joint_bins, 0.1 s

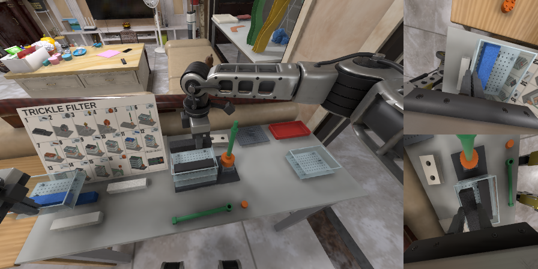R joints 87 13 -95 89 -92 84 -24, 432 2 942, 0 0 -100, -99 -16 0, 28. L joints 52 104 -81 121 -97 61 -62, 255 450 881, 0 0 -100, 99 15 0, 3. Torso joints 442. Base. Camera 119 -2 1314, 67 -2 -74, -3 -100 0

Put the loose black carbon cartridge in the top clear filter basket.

127 128 127 128 127 127 128 0 128 128 128 128 128 128 128 0 128 128 128 128
